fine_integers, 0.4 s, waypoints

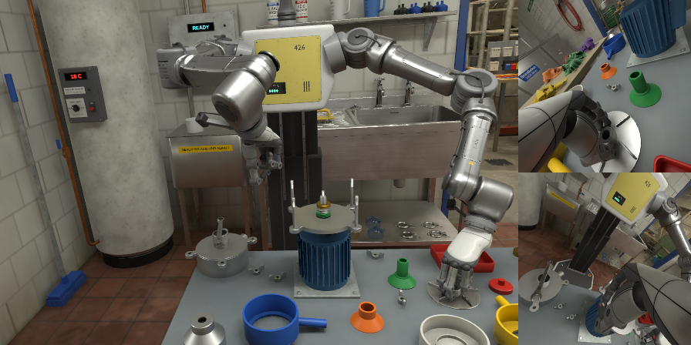R 654 -54 303, 0 -1 -100, -94 34 0, 1, tips 18 39 122, 19 64 123, 7 48 71, -11 45 62. L 654 384 19, 0 0 -100, -71 70 0, 32, tips 15 -27 134, 26 -74 135, 6 -75 135, -11 -43 71. Base. Camera 1456 42 602, -94 -12 -32, -10 99 -7
65426,-5415,30252,18031,-25669,71,95,1769,3863,12235,1896,6406,12293,725,4751,7052,-1086,4519,6229,65401,38438,1881,-12124,28969,-24,3201,1465,-2663,13389,2575,-7424,13546,648,-7542,13513,-1079,-4349,7127,0,0,0

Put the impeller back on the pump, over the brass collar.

65440,-5395,30248,18034,-25671,67,0,1576,4284,12093,1954,6006,12142,722,4750,7062,-1088,4516,6237,65383,38440,1804,-12119,28979,-20,2496,1467,-2580,13395,2589,-6618,13572,652,-6713,13520,-1077,-4350,7137,12,5,-1
